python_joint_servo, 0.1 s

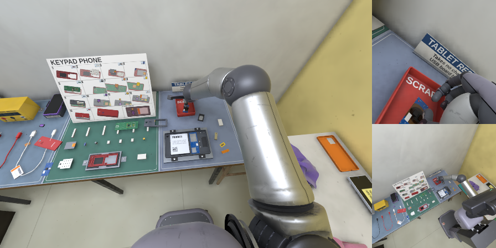R joints 113 1 17 73 95 18 -85, 648 -63 867, 3 13 -99, 97 -23 0, 8, tips 15 25 91, 15 54 91, 5 37 59, -8 34 53. Torso joints 780. Base. Camera 124 -10 1442, 57 -6 -82, -11 -99 0
arm.servo_j([1.969, 0.009, 0.295, 1.270, 1.661, 0.316, -1.488])
arm.gripper.move(0.008)
arm.move_thumb(0.015, 0.025, 0.091)
arm.move_index(0.015, 0.054, 0.091)
arm.move_middle(0.005, 0.037, 0.059)
arm.move_ring(-0.008, 0.034, 0.053)
torso.move(0.780)
base.move(0.000, 0.000, 0.000)

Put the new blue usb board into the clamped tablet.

arm.servo_j([2.151, 0.020, 0.293, 1.568, 1.110, 0.380, -0.784])
arm.move_index(0.014, 0.053, 0.091)
arm.move_middle(0.005, 0.037, 0.062)
arm.move_ring(-0.008, 0.034, 0.055)
torso.move(0.781)
